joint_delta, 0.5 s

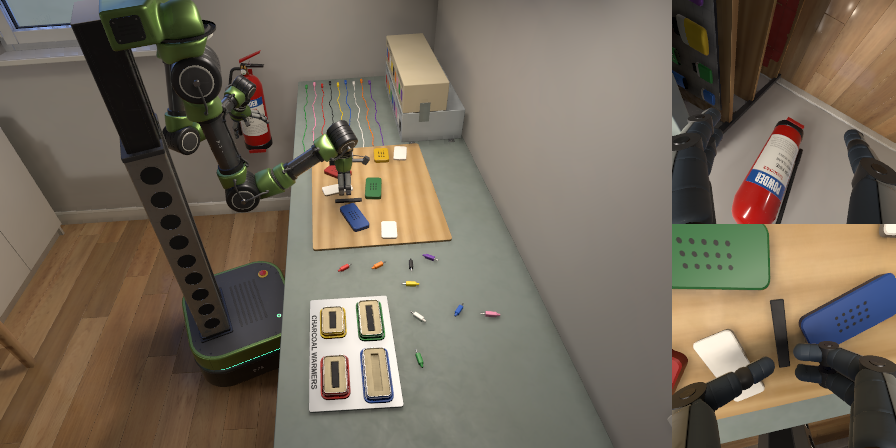R joints 9 0 118 32 -107 115, 450 -239 912, -5 -13 -99, -36 -92 14, 18, tips 0 -18 129, 12 17 131, -12 17 131. L joints 33 -23 128 -28 -111 -35, 282 428 865, 33 34 -88, -94 6 -33, 126, tips 0 75 145, 12 -74 147, -12 -74 147. Torso joints 651. Base. Camera 21 -1331 1813, 25 70 -67, 92 -38 -6

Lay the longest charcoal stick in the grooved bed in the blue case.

R495502496501500497500t500501500i500500500m500500500
